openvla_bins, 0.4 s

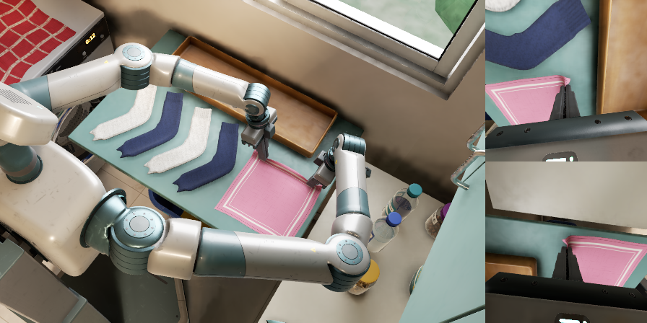R 215 63 1472, -24 37 90, -53 72 -44, 2. L 66 -21 1506, 12 57 81, 53 -73 44, 2. Base. Camera 2205, 5 -47 -88

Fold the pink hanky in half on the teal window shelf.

117 132 91 128 128 128 8 117 133 90 128 128 128 7 128 128 128
